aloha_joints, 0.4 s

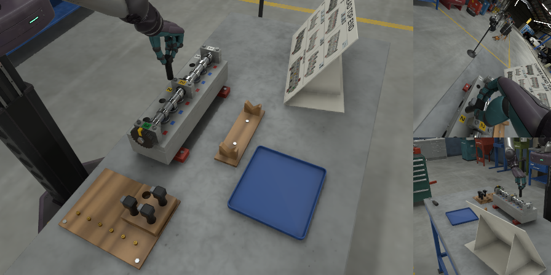R joints 25 66 57 105 -34 24 -54, 451 235 1066, 0 0 -100, 0 100 0, 21, tips 15 29 125, 23 64 125, 6 64 125, -10 43 56, -22 42 51. Torso joints 924. Base. Camera 909 -358 1568, -33 56 -76, 89 45 -5
[0.441, 1.158, 0.990, 1.826, -0.595, 0.423, -0.947, 0.21, 0.015, 0.029, 0.125, 0.023, 0.064, 0.125, 0.006, 0.064, 0.125, -0.010, 0.043, 0.056, -0.022, 0.042, 0.051, 0.924, 0.000, 0.000, 0.000]

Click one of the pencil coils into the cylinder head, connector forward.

[0.137, 1.175, 0.915, 1.659, -0.574, 0.369, -0.805, 0.06, 0.015, 0.052, 0.117, 0.022, 0.053, 0.121, 0.005, 0.052, 0.120, -0.010, 0.043, 0.055, -0.021, 0.041, 0.051, 0.924, 0.000, 0.000, 0.000]
